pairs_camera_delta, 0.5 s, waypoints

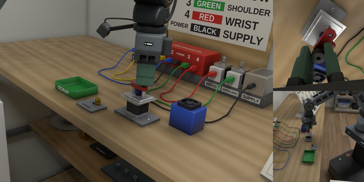R 19 -29 667, -8 93 37, 6 -36 93, 21. Camera 1193, 7 -93 -36

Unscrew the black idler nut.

position x=+0 y=-1 z=+0 rotation rx=+1.3 ry=-9.8 rz=-4.1 grip=+15
